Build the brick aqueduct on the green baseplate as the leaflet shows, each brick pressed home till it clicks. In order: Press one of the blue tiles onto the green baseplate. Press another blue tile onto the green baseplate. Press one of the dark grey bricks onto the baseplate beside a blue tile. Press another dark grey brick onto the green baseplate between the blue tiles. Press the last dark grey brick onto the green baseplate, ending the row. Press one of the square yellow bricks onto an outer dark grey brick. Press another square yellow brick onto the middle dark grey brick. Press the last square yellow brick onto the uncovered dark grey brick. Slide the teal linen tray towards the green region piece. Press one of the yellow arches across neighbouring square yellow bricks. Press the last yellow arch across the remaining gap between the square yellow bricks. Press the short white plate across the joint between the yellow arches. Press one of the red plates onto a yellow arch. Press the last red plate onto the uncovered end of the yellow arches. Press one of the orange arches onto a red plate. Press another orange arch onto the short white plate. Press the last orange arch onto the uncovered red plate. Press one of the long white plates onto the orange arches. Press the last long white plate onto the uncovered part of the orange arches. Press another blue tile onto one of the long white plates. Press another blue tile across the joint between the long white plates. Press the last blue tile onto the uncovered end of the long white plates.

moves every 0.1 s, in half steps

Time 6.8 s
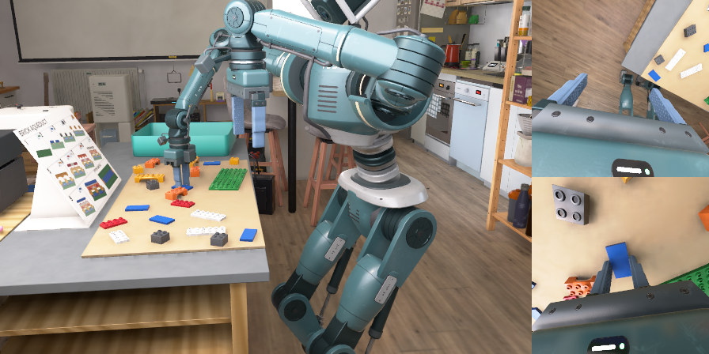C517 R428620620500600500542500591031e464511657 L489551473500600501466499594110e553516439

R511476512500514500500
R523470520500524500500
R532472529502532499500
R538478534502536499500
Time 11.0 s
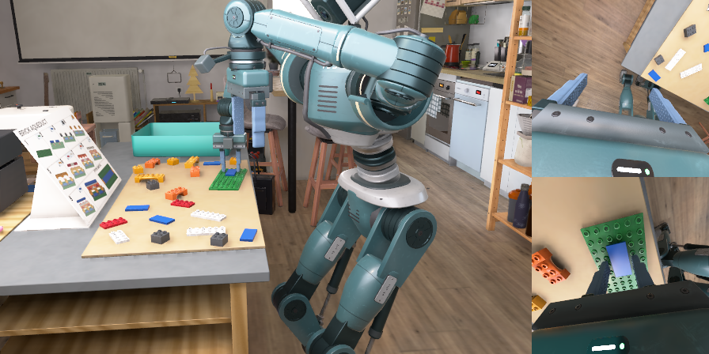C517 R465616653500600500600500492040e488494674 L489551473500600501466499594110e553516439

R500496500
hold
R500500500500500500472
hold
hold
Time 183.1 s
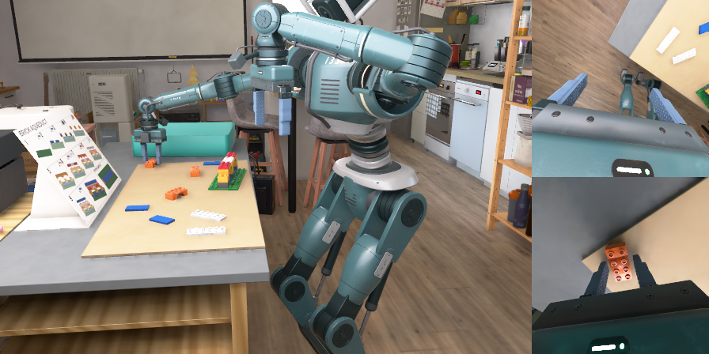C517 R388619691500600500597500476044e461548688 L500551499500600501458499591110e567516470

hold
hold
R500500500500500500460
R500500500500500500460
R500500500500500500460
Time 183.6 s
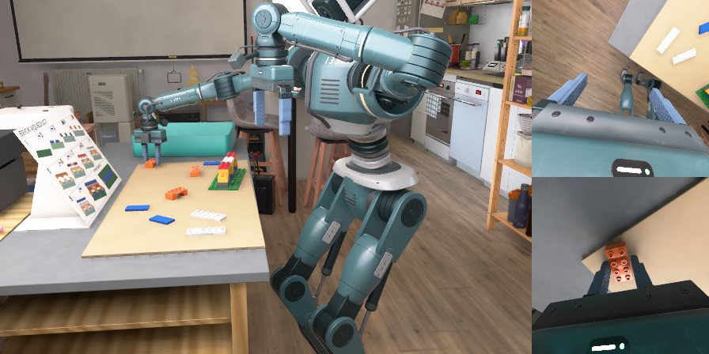C517 R388619690500600500597500476033e461548688 L500551499500600501458499591110e567516470

hold
hold
hold
R503494498
R511482494
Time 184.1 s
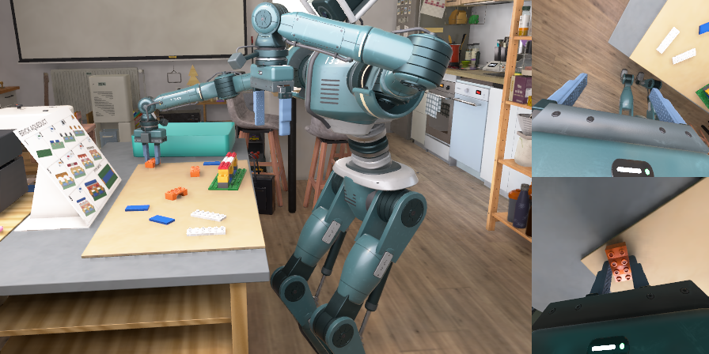C517 R389617690500600500597500476031e462547690 L500552499500600501458499591110e567516470

R527470490500498500500
R550464480500496500500
R572462469500496500500
R584462465500494500500
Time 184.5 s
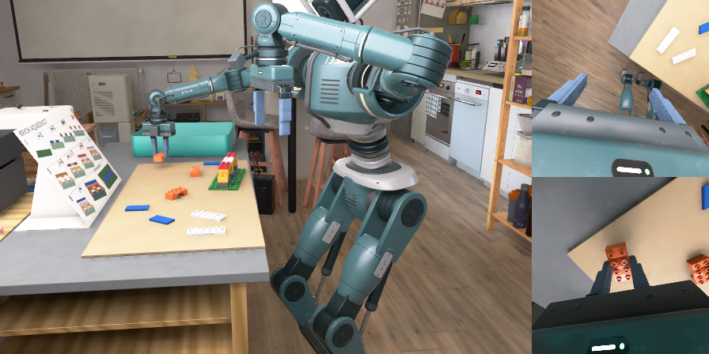C517 R400611685499600501598501479031e470543701 L500551499500600501458499591110e567516470

R590462463499494498500
R591464462499494498500
R591466462499494498500
R591468462499494498500
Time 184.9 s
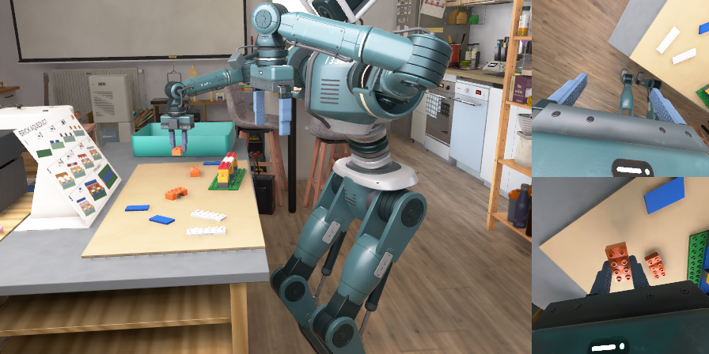C517 R419604677499600500599501483031e482537712 L500551499500600501458499591110e567516470

R593470461499494498500
R594472459
R593474461500494500500
R593478461502494499500
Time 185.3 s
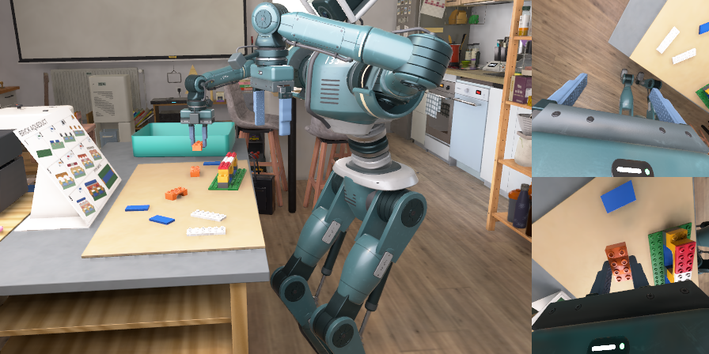C517 R439598668499600500599501487031e492532718 L500551499500600501458500591110e567516470

R594484459500494497500
R594488459499494498500e529494516
R587494463
R574502469499496498500
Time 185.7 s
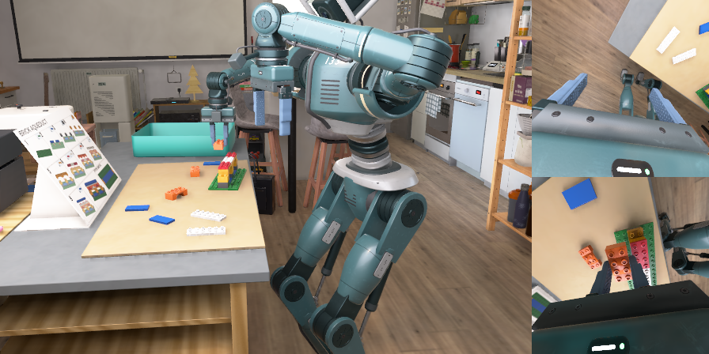C517 R457596660499600500600501491031e499530721 L500551499500600501458499591110e567516470

R558510477
R538514484499498498500
R522514489500498500500
R511508494
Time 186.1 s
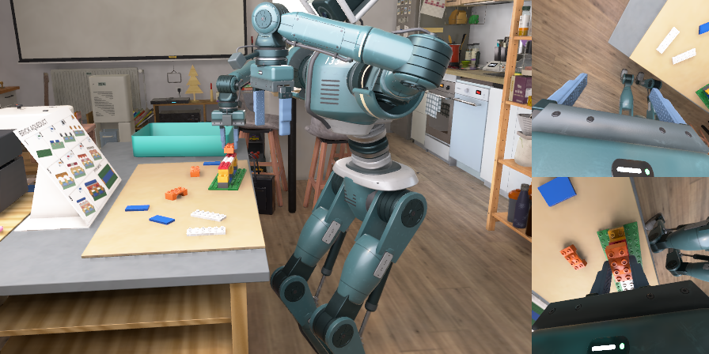C517 R465599657500600500600500493031e500530722 L500551499500600500458499591110e567516470

hold
R500500500
hold
R498502501
R498510501
R501514502
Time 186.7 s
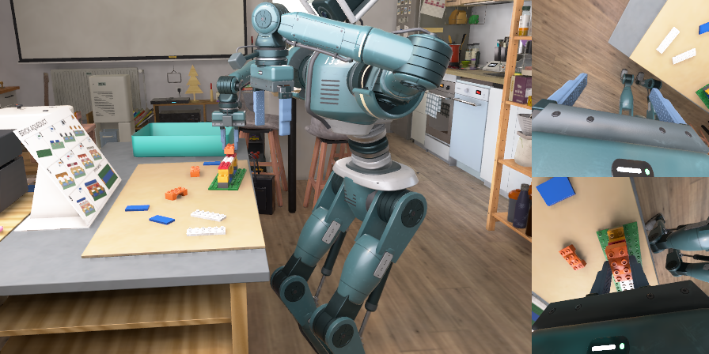C517 R465600657500600500600500493031e499530722 L500551499500600501458499591110e567516470

R501510502
R500506500
R496504498
R498504497
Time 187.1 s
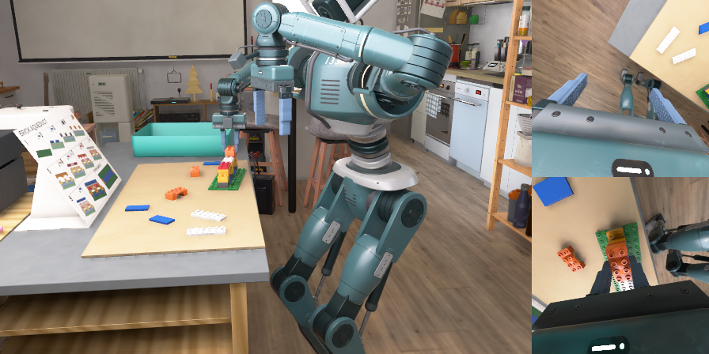C517 R465601657500600500600500493031e499530722 L500551499500600500458499591110e567516470

R500504497
hold
R500506500
R500512500
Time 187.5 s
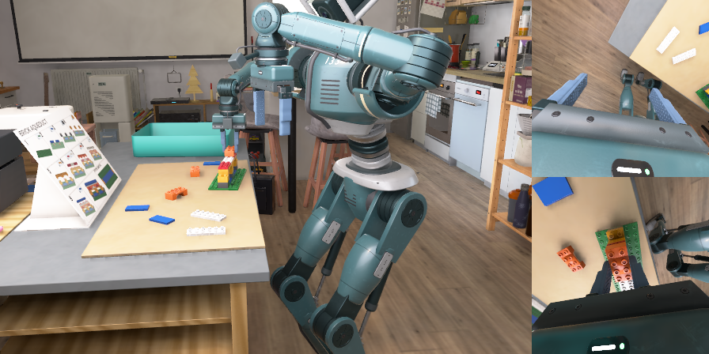C517 R465601657500600500600500492031e499530722 L500551499500600501458499591110e567516470

R500522500
R500526500
R500524500
R500520500
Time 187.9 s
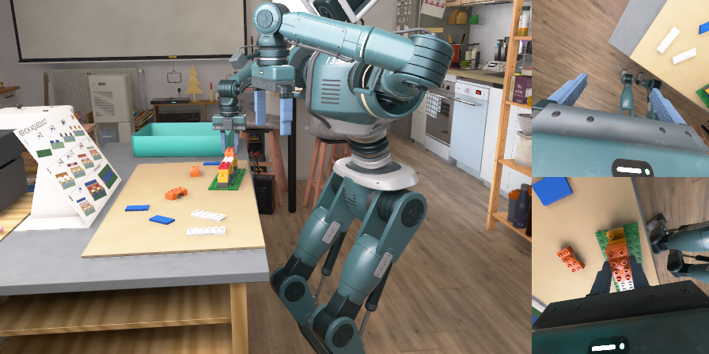C517 R465602657499600500600501492031e499530721 L500551498500600501458499591110e567516470

R500510500
R500504500
R500502500
hold
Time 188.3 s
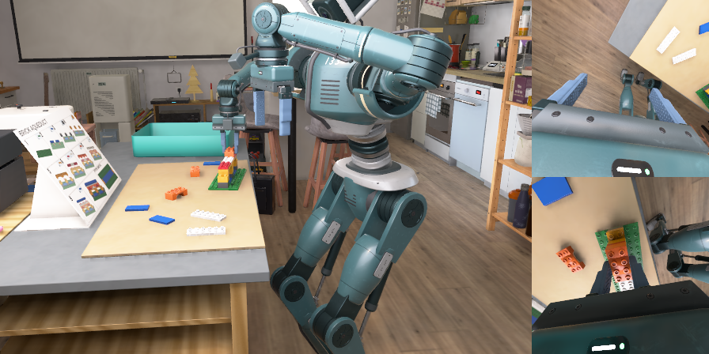C517 R465602657499600500600501492031e499530721 L500551499500600501458499591110e567516470

hold
hold
R500502500499500498510
R500502500499500498509
hold
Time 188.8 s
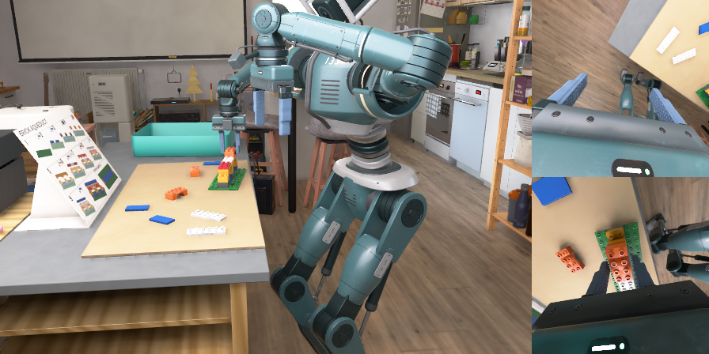C517 R465602657500600500600500492040e499530721 L500551499500600500458499591110e567516470

hold
R500492500500500500504
R500474500
R486460501500498500500
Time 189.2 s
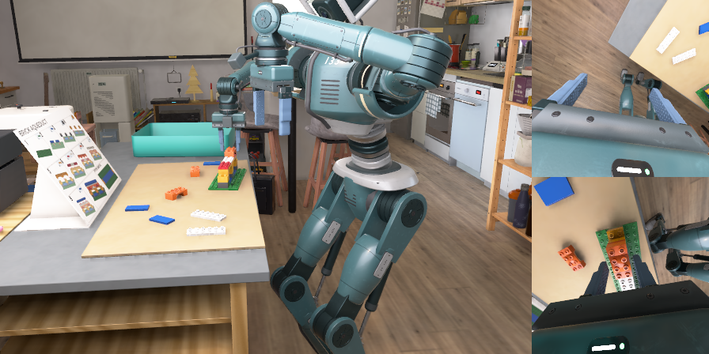C517 R465599657500600500600500493044e499530722 L500551499500600500458499591110e567516470

R452454503500492500500
R421468504500488500500
R402494503500486500500
R401524504500486500500
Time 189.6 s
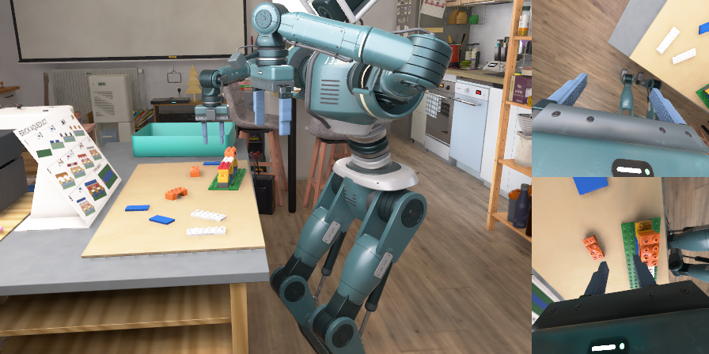C517 R448595658500600500600500501044e493532719 L500551499500600500458500591110e567516470

R411552504500486500500
R428568504501488502500
R450574503501488502500
R468564501500490503500
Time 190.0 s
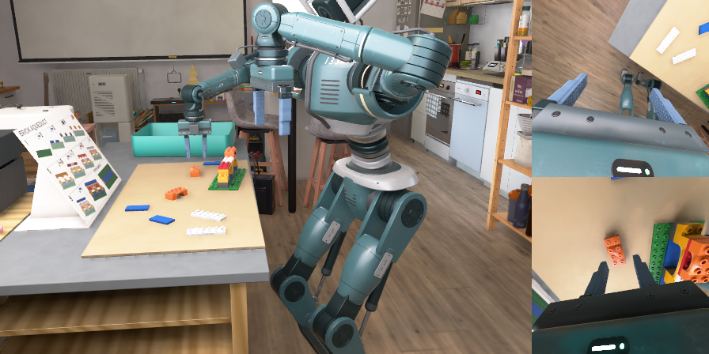C517 R434608659500600500599500510044e484537714 L500551499500600500458499591110e567516470

R483550500498494501500
R491534502500496500500
hold
hold
